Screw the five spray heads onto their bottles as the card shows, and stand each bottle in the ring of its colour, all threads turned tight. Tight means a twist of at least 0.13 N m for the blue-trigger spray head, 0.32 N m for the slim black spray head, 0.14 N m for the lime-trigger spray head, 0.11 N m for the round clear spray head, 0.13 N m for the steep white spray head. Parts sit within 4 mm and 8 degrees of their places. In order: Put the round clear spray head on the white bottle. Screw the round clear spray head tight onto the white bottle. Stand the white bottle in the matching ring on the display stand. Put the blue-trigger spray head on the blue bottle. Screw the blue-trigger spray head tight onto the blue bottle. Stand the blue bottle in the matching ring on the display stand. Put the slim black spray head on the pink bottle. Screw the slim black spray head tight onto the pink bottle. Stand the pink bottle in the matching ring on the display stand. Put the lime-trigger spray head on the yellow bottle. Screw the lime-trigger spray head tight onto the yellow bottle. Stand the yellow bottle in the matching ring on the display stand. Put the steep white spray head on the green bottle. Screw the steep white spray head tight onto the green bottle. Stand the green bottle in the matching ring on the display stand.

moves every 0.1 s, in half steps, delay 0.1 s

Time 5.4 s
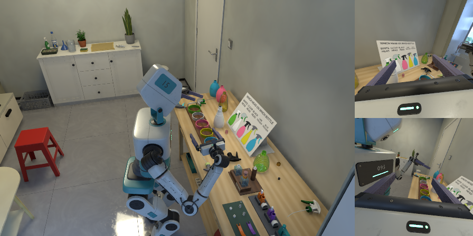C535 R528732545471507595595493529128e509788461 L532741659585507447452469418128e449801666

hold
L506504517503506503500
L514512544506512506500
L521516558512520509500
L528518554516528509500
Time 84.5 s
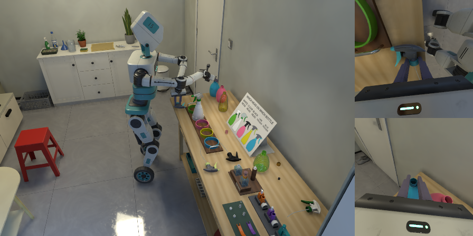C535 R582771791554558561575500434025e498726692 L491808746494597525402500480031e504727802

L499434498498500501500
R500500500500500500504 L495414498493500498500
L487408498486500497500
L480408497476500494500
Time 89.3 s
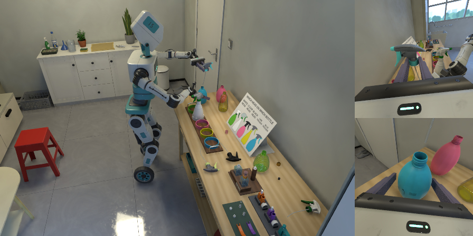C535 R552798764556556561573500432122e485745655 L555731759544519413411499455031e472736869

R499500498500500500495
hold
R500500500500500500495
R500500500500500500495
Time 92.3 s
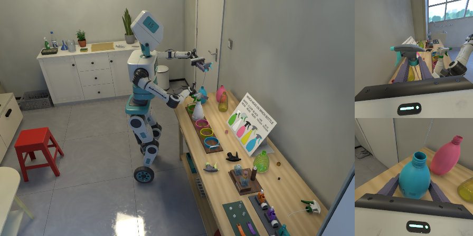C535 R552798764556556561573500432088e484745655 L554732759544519413411499455031e472737869

L495536498
L490546497
L488554496
L488560496
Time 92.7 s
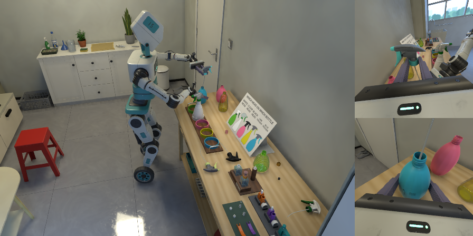C535 R552798764556556561573500432088e484745655 L553740758544520413411500455031e470740869

L490560495
L490560495
L490560497
L493556498
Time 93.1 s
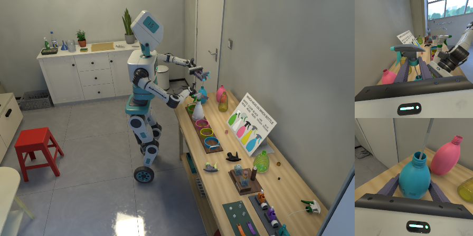C535 R552798764556556561573500432088e484745655 L550753757545520413411500455031e466746868

L495546498
L497526497
L500508500
hold
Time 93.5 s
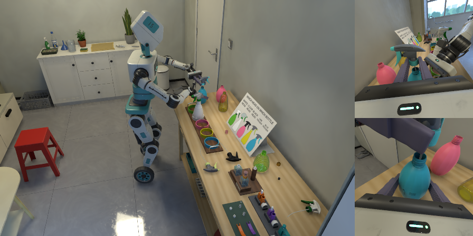C535 R552798764556556561573500432088e484745655 L549763756545520413411500455031e464751867

hold
hold
L498514501
L499528503
L499530503
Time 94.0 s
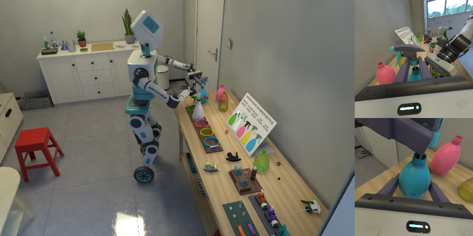C535 R552798764556556561573500432088e484745655 L549764757544520413411500455031e464752867

L500522500
L500516500
L500514500
L500508500
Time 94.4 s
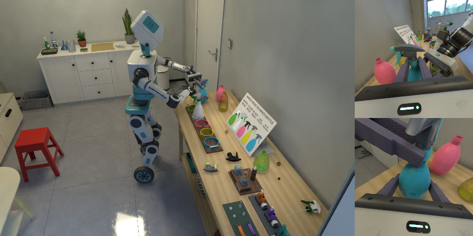C535 R552798764556556561573500432088e484745655 L549769757544520413411500455031e462755865

hold
hold
L500502500500500500510
L500502500500500500507
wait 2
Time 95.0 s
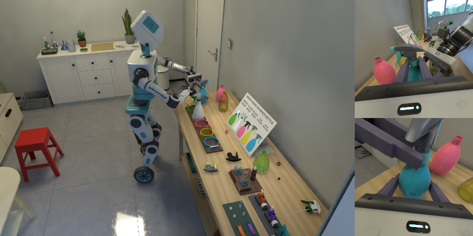C535 R552798764557556561573500432088e484745655 L549770757544520413411500455031e462756865

hold
hold
L492494513
L480486539
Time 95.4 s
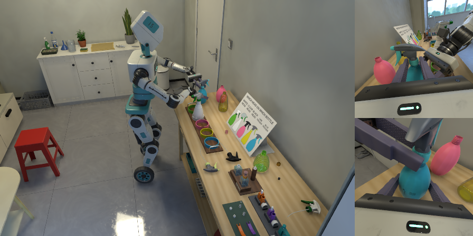C535 R552798764556556561573500432088e484745655 L549771757544520413411500455038e462756865

L475470554500500506532
L479450548500500519500
L488436532500500530500
L496434518500502536500
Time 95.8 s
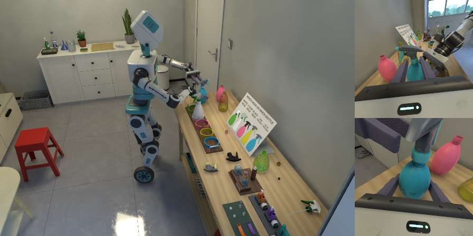C535 R552798764556556561573500432088e484745655 L544764766543523413411494454052e457748872

L500432513500502536500
L502432510500500536500
L501434508503498537500
L501438508503498537500
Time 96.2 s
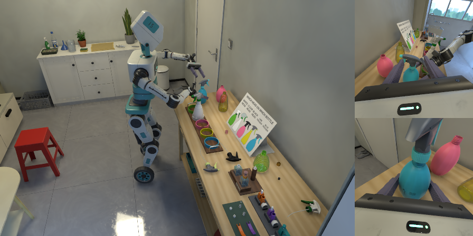C535 R552798764557556561573500432088e484745655 L544749770535534413416471455070e462736875

L504444505505496537500
L504450501506494534500
L508458497510490533500
L509468497513488531500
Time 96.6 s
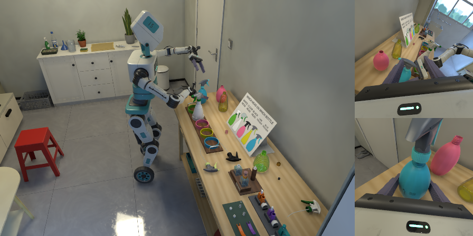C535 R552798764557556561573500432088e484745655 L545737771527545415428451451070e470729872

L512476493515486531500
L514484491517486528500
L513492489520484525500
L515498488522482524500
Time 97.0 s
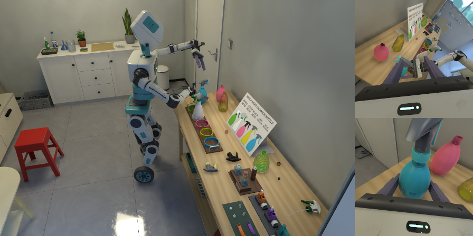C535 R552798764557556561573500432088e484745655 L547731770523560423446442439070e480721866

L514502486523482522500
L514504486523482522500
L512502487523482522500
L512504487523482522500
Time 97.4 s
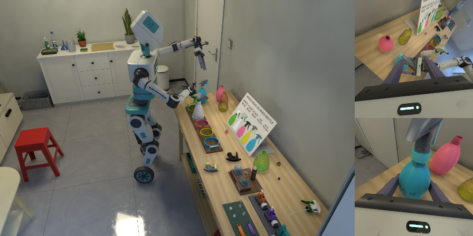C535 R552798764557556561573500432088e484745655 L550731767520576438465446423070e489713857

L510506488523480522500
L509510488522480520500
L505512490521480518500
L502516489523478517500
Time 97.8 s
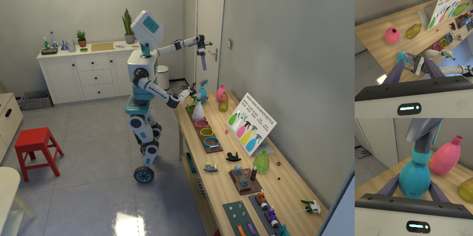C535 R552798764557556561573500432088e484745655 L552733764514588454486456411070e496705845

L500520489523476517500
L498522490523476515500
L495526491522476513500
L492530490524476513500
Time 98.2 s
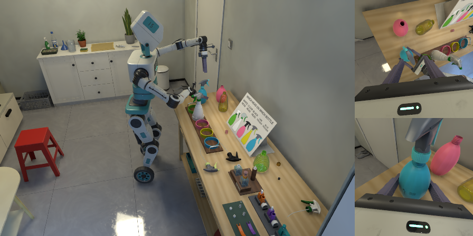C535 R552798764556556561573500432088e484745655 L552737762508596472507471404070e500700833

L488534491523476511500
L487536492522474509500
L485536495522474507500
L487532492519478506500
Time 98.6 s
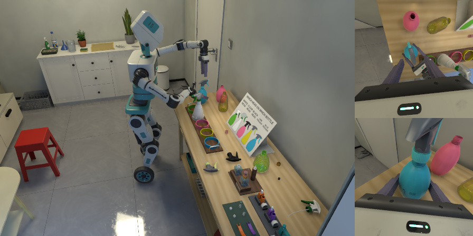C535 R552798764556556561573500432088e484745655 L550744760503599490527490404070e502698823

L490540495512486504500
L495560498505494502500
L498576501
L500580500
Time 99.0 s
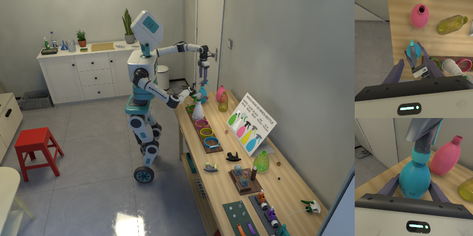C535 R552798763556556561573500432088e484745655 L548754759501600500538500408070e503701818

L500574500
L500560500
L500538500
L500516500
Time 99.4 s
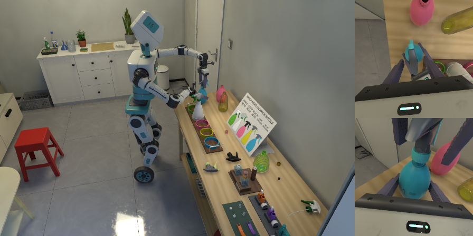C535 R552798764556556561573500432088e484745655 L548770759500600500538500408070e504709820

hold
hold
L500498500500500500492
hold
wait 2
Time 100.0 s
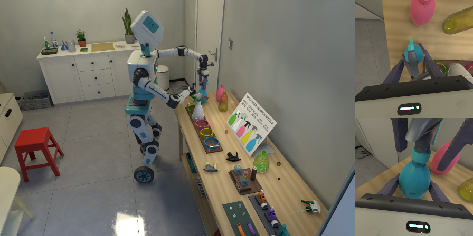C535 R552798764556556561573500432088e484745655 L548772759500600500538500408070e504710820

L499500498500500500492
hold
L500500500500500500492
hold
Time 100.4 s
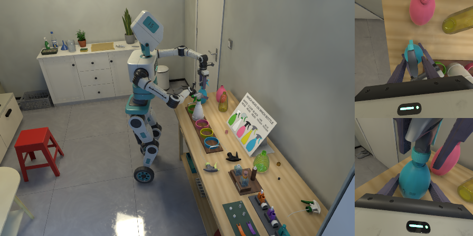C535 R552798764556556561573500432088e484745655 L548772759500600500538500408053e504710820

L500500500500500500492
L500500500
L500500500500500500492
hold
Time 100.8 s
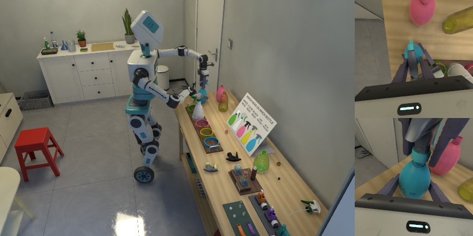C535 R552798764556556561573500432088e484745655 L548772759500600500538500408037e504710820

L500500500500500500492
hold
L500500500500508500500
L500500500500544500500
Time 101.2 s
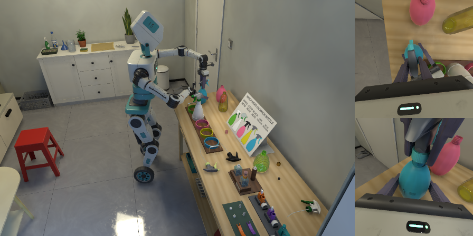C535 R552798764556556561573500432088e484745655 L548772759500600500538500408031e504710820

L500500500500582500500
L500500500500600500500
L500500500500604500500
L500500500502606499500
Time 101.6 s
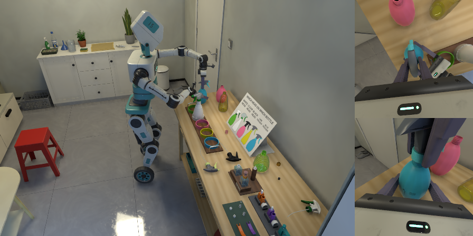C535 R552798764556556561573500432088e484745655 L548772759500600500488500401031e504710820

L501500502502606499500
L501500502502604499500
L501500502502604499500
L501500502502606499500
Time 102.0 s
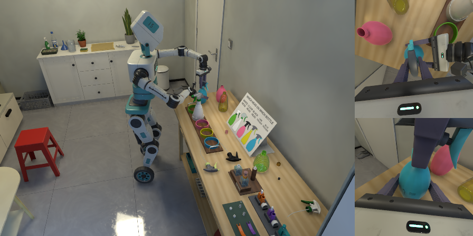C535 R552798764557556561573500432088e484745655 L548772759500600499421500439031e504710820

L503500501502606499500
L503500501502604499500
L503500501503604497500
L501500502503604497500
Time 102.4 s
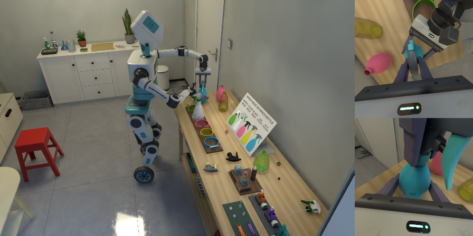C535 R552798764557556561573500432088e484745655 L548772759500600499401500514031e504711820

L503500501501606497500
L503500501501606497500
L503500501501604497500
L503500501501604497500
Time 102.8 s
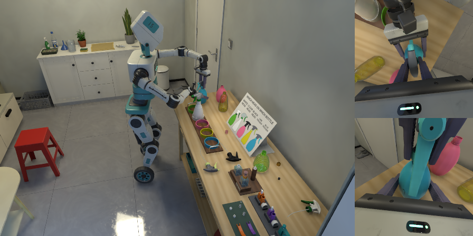C535 R552798764557556561573499432088e484745655 L548772759500600500440500580031e504711820

L502500499501604497500
L502500499501606497500
L502500499501606497500
L502500499501604497500
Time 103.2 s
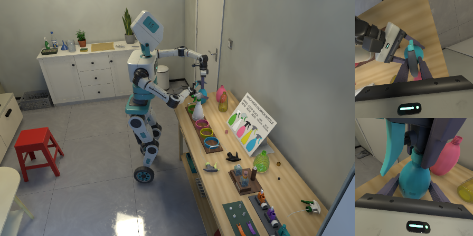C535 R552798764557556561573500432088e484745655 L548772759500600500515500599031e504711820

L502500499501598497500
L502500499499562498500
L502500499499522498500
hold
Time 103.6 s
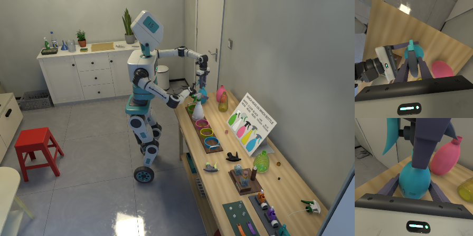C535 R552798763557556561573500432088e484745655 L548772759500600500572500570031e504711820

hold
L500500500501500497510
L500500500499500498509
hold
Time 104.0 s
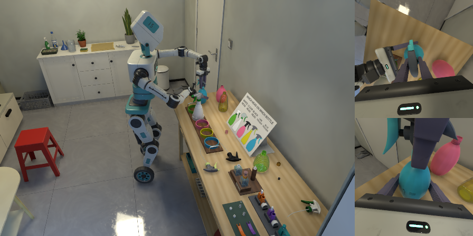C535 R552798764557556561573500432088e484745655 L548772759500600500573500568031e504711820

L503500501
hold
L500500500
L499500498500474500500
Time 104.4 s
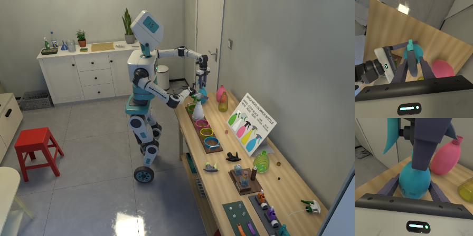C535 R552798764556556561573500432088e484745655 L548772759500600500573500568040e504711820

L500500500500430500500
L500500500500400500500
L500500500500390500500
L500500500500390500500
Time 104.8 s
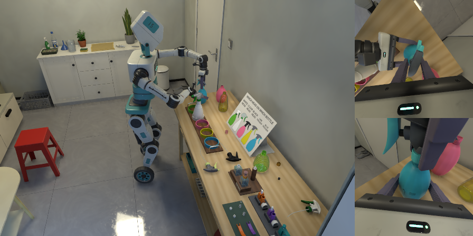C535 R552798764556556561573500432088e484745655 L548772759501600500526500596040e504711820

L500500500500390500500
L500500500500390500500
L500500500497388499500e501494502
L500500500497388499500
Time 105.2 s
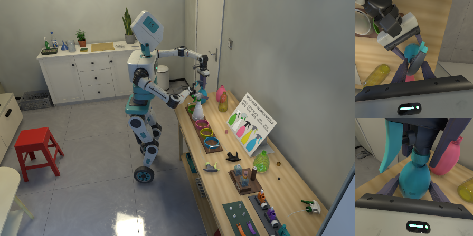C535 R552798763556556561573500432088e484745655 L548772759501600501446500584040e504711820

L498500501500390500500
L500500500500390500500
L499500498500388500500
L500500500497388499500
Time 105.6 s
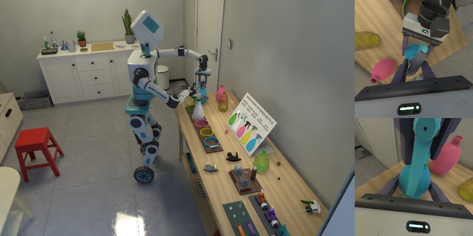C535 R552798763556556561573500432088e484745655 L548772759501600501401500517040e504710820

L500500500497390499500
L500500500500390500500
L500500500500390500500
L500498500500388500500
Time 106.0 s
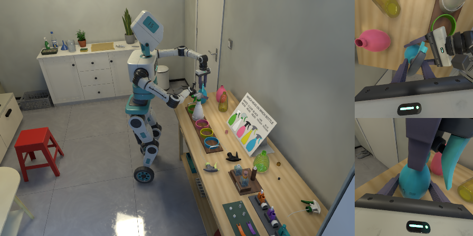C535 R552798764556556561573500432088e484745655 L548772759500600500421501438040e504710820

L500498500500388500500
L502500499499390498500
L502500499499390498500
L500500500498388501500
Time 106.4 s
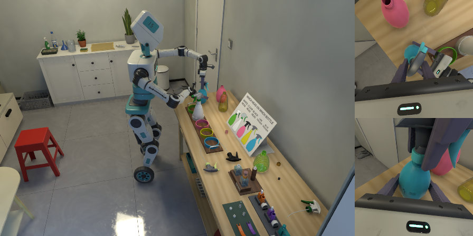C535 R552798764556556561573500432088e484745655 L548772759501600500493500400040e504710820

L500500500498388501500
L500500500500390500500e498490501
L500500500500390500500
L498500501500390500500
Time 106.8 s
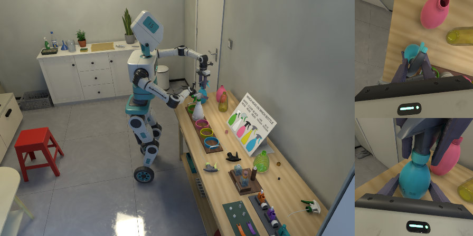C535 R552798764556556561573500432088e484745655 L548772759500600500569500428040e504709820

L500500500500388500500
L500500500500388500500
L500500500500390500500
L500500500500414500500
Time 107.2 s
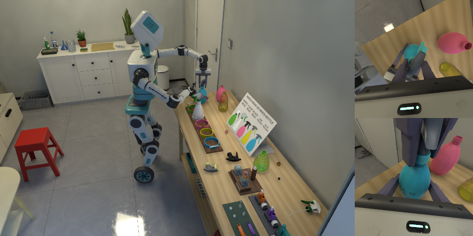C535 R552798764556556561573500432088e485745655 L548772759500600500600500504040e504708820

L500500500499458498500
hold
hold
L500500500501500502492
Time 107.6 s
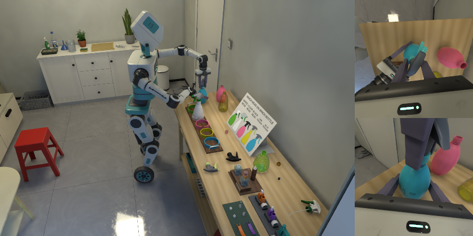C535 R552798764557556561573500432088e485745655 L548772759501600500595499532040e504708820

hold
hold
hold
L500500500499500498492
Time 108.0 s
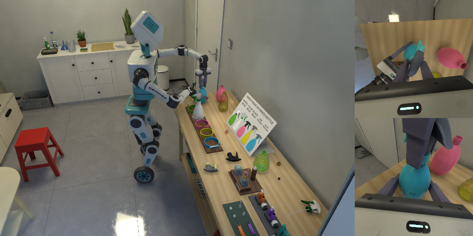C535 R552798764557556561573500432088e485745655 L548772759500600500595500532032e504708820

R500500500
L500500500500500500492
hold
L500500500500526500500
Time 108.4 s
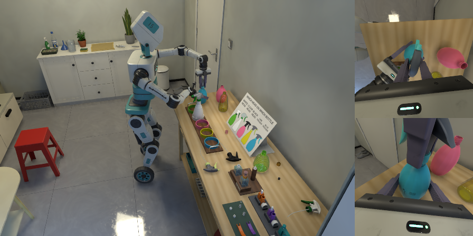C535 R552798764556556561573500432088e485745655 L548772759500600500595500532031e504708820

L500500500500570500500
L500500500500600500500
L500500500500610500500
L500500500500610500500
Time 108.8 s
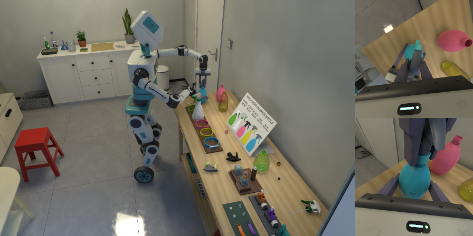C535 R552798764556556561573500432088e485745655 L548772759500600500597500478031e504709820

L501500502502610499500
L501500502502612499500
L501502502502612499500
L501502502502610499500
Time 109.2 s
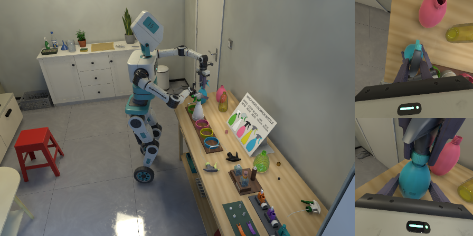C535 R552798764556556561573500432088e484745655 L548772759500600499549499413031e504709820

L501500502502610499500
L501500502502612499500
L501500502502612499500
L503500501504610499500
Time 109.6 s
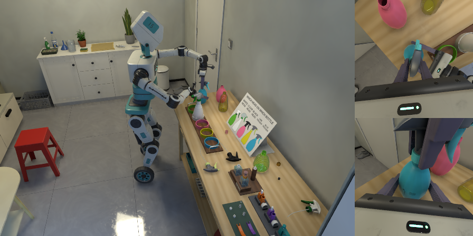C535 R552798764557556561573500432088e484745655 L548772759500600499468499405031e504710820

L503500501503610497500
L503500501501610497500
L503500501501612497500
L503500501501612497500
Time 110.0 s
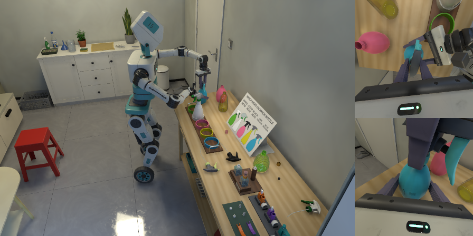C535 R552798764557556561573500432088e485745655 L548772759500600499408499460031e504710820

L502500499501610497500
L502500499501610497500
L502500499501612497500
L502500499501612497500
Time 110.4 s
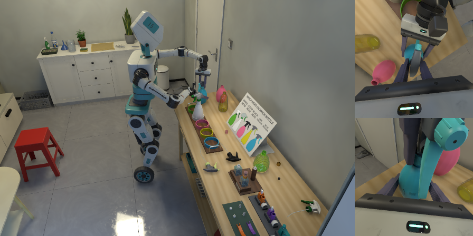C535 R552798764557556561573499432088e485745655 L548773759499600500409499541031e504711820

L502500499499610498500
L502500499499610498500
L502500499499612498500
L502500499499612498500
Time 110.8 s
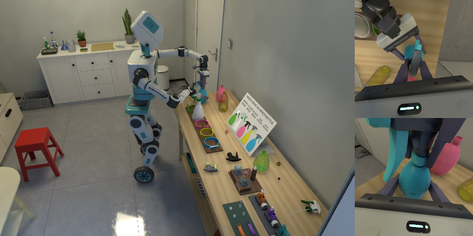C535 R552798763557556560573499432088e485745655 L548773759500600500469499595031e504711820

L502500499499610498500
L500500500499610498500
L500500500499612498500
L500500500500586500500
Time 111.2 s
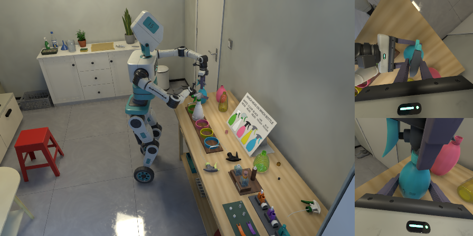C535 R552798764557556561573499432088e485745655 L548773759500600500550500587031e504711820

L500500500500542500500
hold
L500500500
hold
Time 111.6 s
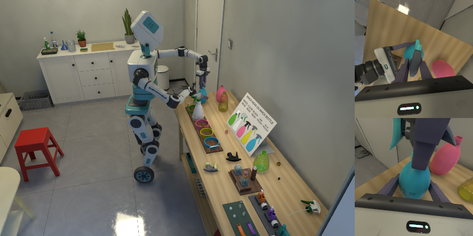C535 R552798764557556561573500432088e485745655 L548773759500600500573500569031e504711820

L500500500500500500510
L500500500500500500509
hold
hold
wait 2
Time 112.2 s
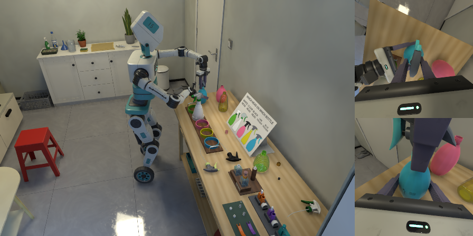C535 R552798764556556561573500432088e485745655 L548773759500600500573500569040e504711820

L500500500499474498500
L500500500499430498500
L500500500500400500500
L500500500498392501500
